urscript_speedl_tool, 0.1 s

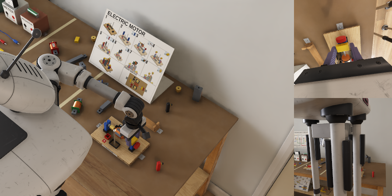R 12 1390 907, 1 100 0, -63 1 -78, 43. Base. Camera 2277, 4 77 63, 100 -5 0

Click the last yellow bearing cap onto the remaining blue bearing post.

speedl(in_tool([0.000, 0.000, -0.092, 0.00, 0.00, 0.00]), a=5)
rq_move(136)
set_base([0.000, 0.000, 0.00])
